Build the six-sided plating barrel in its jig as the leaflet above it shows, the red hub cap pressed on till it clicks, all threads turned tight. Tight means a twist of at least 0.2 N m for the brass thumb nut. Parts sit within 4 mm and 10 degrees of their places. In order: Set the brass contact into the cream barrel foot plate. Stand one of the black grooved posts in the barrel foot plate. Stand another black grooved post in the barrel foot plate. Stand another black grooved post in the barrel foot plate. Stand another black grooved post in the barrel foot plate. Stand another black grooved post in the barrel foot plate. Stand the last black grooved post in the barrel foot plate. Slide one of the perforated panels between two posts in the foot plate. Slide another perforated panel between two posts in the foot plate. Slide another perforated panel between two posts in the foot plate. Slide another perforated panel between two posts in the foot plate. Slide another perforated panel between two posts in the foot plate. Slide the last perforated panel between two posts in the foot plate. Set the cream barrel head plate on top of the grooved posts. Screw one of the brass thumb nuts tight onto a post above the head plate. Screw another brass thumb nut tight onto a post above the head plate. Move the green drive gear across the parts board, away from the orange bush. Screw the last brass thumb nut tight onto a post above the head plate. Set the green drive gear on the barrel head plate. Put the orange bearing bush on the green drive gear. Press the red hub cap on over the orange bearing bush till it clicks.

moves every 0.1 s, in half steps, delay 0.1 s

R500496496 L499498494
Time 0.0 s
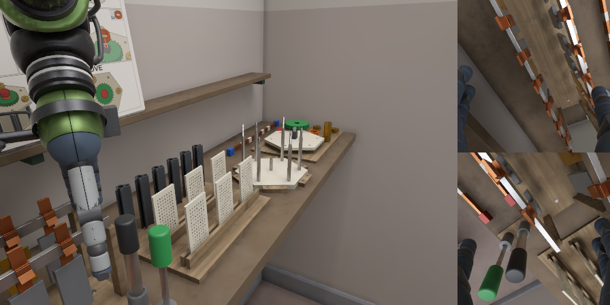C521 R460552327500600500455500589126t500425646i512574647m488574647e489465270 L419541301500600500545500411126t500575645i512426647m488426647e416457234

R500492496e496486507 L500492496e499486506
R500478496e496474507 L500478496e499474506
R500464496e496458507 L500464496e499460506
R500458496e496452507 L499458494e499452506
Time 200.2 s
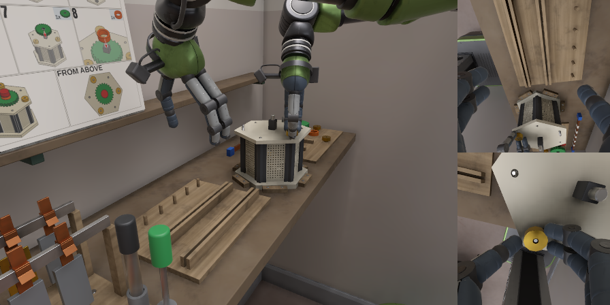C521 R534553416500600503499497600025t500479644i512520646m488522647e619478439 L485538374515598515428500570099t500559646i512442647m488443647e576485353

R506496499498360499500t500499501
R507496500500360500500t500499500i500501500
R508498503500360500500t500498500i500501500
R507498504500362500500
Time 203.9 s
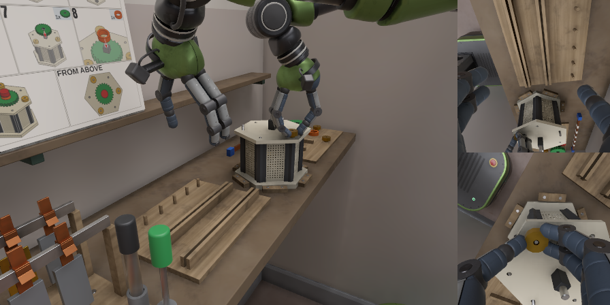C521 R535553417496600501400496498014t500485644i512515646m488516646e599466431 L485538374515598515428500570099t500559646i512442647m488443647e577485353

R506498499498630499500
R506496499498630499500
R506496499498630499500
R504498500497630501500
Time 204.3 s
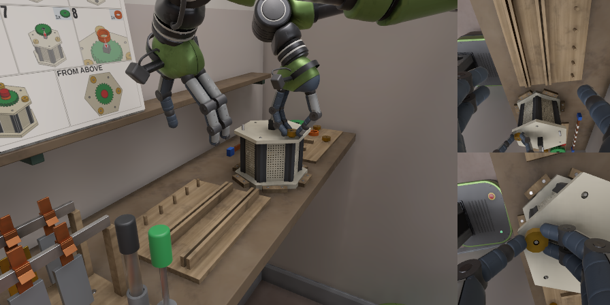C521 R535553416498600503434496575014t500485644i512515646m488516646e607472437 L485538374515598515428500570099t500559646i512442647m488443647e577485353

R503498499497626501500
R504498500497610501500
R504498500497590501500
R504498500499572502500
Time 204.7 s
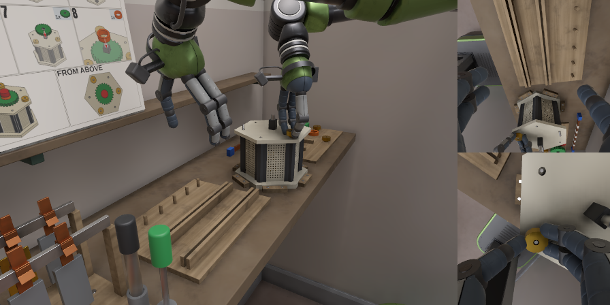C521 R535553416500600503489497599014t500484644i512515646m488516646e616477439 L485538374515598515428500570099t500559646i512442647m488443647e577485353

R504498500499556502500
R506498501499536502500
hold
hold
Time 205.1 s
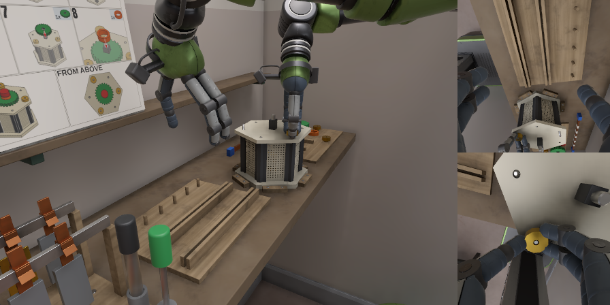C521 R534553416501600502519497598014t500484644i512515646m488516646e622479440 L485538374515598515428500570099t500559646i512442647m488443647e577485353

hold
R504500500500524500500
R504500500500542500500
R504498500500540500500
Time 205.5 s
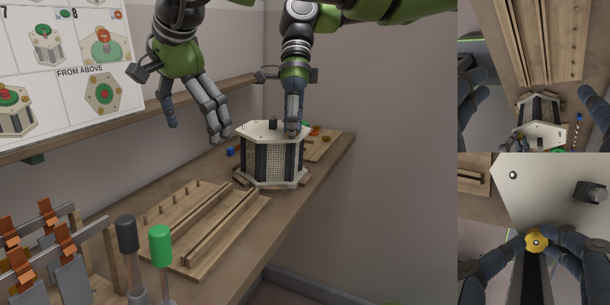C521 R534553416501600502526497597014t500484644i512515646m488516646e623480440 L485538374515598515428500570099t500559646i512442647m488443647e577485353

hold
R507498500
hold
hold
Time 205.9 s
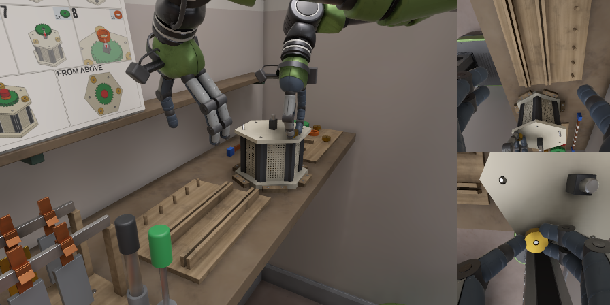C521 R534553416502600502538497592014t500484644i512515646m488516646e625481440 L485538374515598515428500570099t500559646i512442647m488443647e577485353

R507500500t500513495i500488496m500488496
Rt500499500i500499500m500499500
Rt500499500i500501500m500501500
R509498501t500498500i500503500m500503500
R507498500t500498500i500504500m500504500
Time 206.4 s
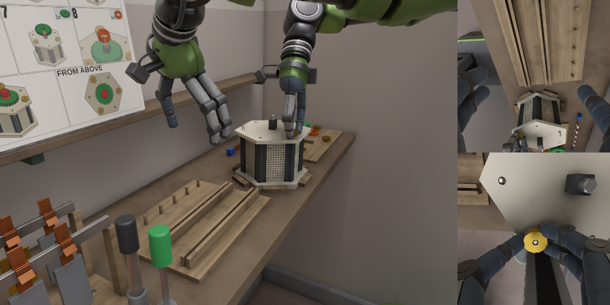C521 R534553416502600502538497592019t500481645i512517646m488517647e625481440 L485538374515598515428500570099t500559646i512442647m488443647e577485353

R506492499t500493500i500508500m500508500
R503472499t500491500i500509500m500507500
R504452505501496503500t500494501i500507500
R514450523501472503500i500503500
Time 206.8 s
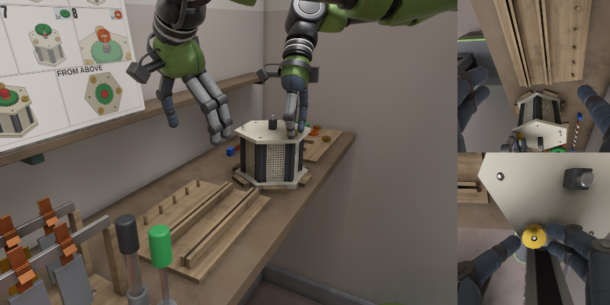C521 R535552416502600502539497592031t500475645i512524647m488524647e626481440 L486538374515598515428500570099t500559646i512442647m488443647e577485353

R529464548500444500500
R551492581501416498500
R567516608500402500500
R577534623500398500500
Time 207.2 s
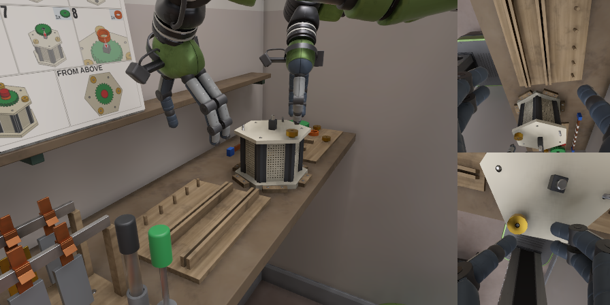C521 R540546425500600503505497600037t500472646i512527647m488526647e628482443 L485538374515598515428500570099t500559646i512442647m488443647e577485353

R581542628500400500500
R581544628502406504500
R582546626506412509500
R584546626512414515500
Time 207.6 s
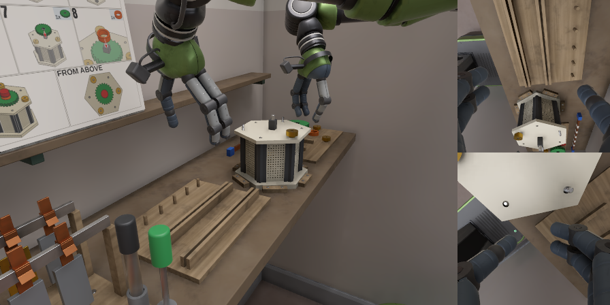C521 R553553448496600502449496586037t500472646i512527647m488526647e632483447 L485538374515598515428500570099t500559646i512442647m488443647e577485353

R584546626516412517500
R583548627515408507500
R580552625512404496500
R569560616506404483500
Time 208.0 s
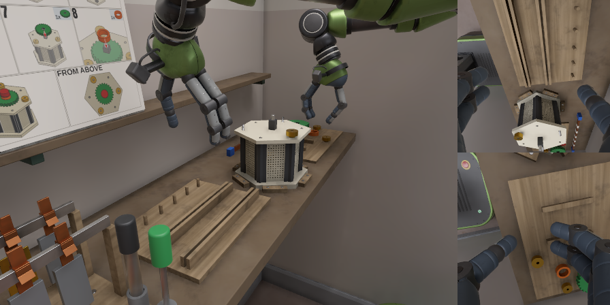C521 R566561469486599504413486548037t500472646i512527647m488526647e639484449 L486538374515598515428500570099t500559646i512442647m488443647e577485353

R559568598501408475500
R539566566499430478500
R521558534500456488500
R510538511
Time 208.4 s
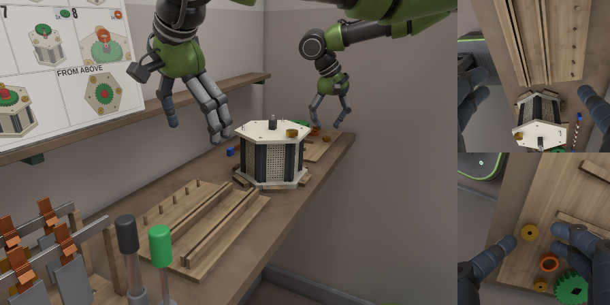C521 R575571484496600499400496504037t500472646i512527647m488526647e634483453 L485538374515598515428500570099t500559646i512442647m488443647e576485353

R505518503503492499500
hold
hold
hold
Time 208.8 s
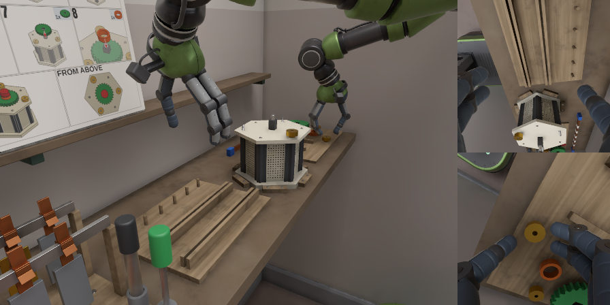C521 R576576486497600500400497495037t500472646i512527647m488526647e632482454 L486538374515598515428500570099t500559646i512442647m488443647e577485353

R500498500
hold
R501506498t500505500i500495500m500495500
R502520497
